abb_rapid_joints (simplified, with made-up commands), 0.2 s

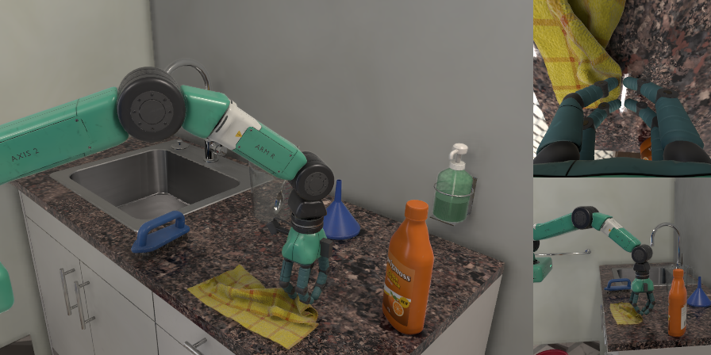R joints 28 66 60 0 54 -38, 623 -294 35, 0 0 -100, 98 19 0, 6, tips 18 -13 145, 18 9 145, -18 10 145, -18 -9 145. Torso joints 932. Camera 8 -855 636, 62 68 -39, 74 -67 1
MoveAbsJ [27.5,65.9,60.5,-0.2,53.6,-38.4], v10, fine, tool0;
g_MoveTo 6.1;
Set_thumb [18.1,-12.8,145.5];
Set_index [18.4,9.3,144.7];
Set_middle [-18.4,10.3,145.1];
Set_ring [-18.4,-8.7,144.7];
Set_torso [931.5];

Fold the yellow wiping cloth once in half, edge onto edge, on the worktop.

g_MoveTo 29.4;
Set_thumb [18.0,-23.5,146.3];
Set_index [18.4,22.3,146.7];
Set_middle [-18.4,21.2,146.3];
Set_ring [-18.4,-21.2,146.2];
